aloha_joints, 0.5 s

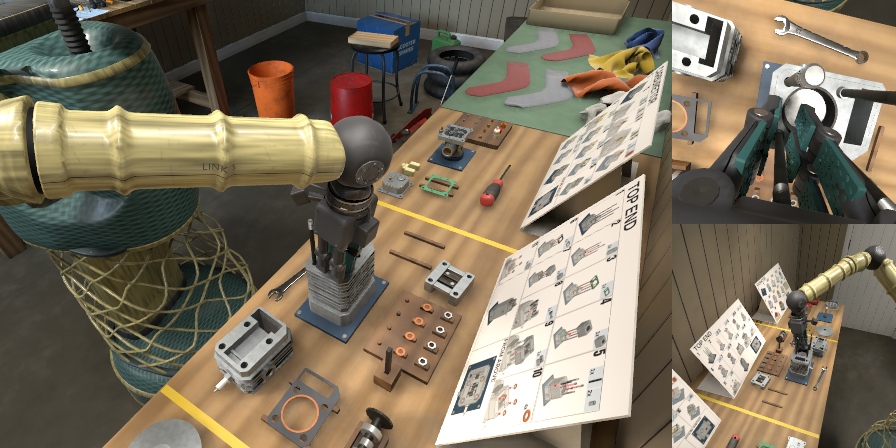R joints 136 41 44 101 -49 -80 60, 700 -238 150, -18 6 -98, 34 94 -1, 17. Torso joints 464. Base. Camera 877 -678 655, -27 70 -66, 94 33 -4
[2.373, 0.708, 0.773, 1.763, -0.851, -1.397, 1.042, 0.15, 0.464, 0.000, 0.000, 0.000]

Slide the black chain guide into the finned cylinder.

[2.408, 0.704, 0.796, 1.734, -0.821, -1.457, 1.035, 0.15, 0.463, 0.000, 0.000, 0.000]
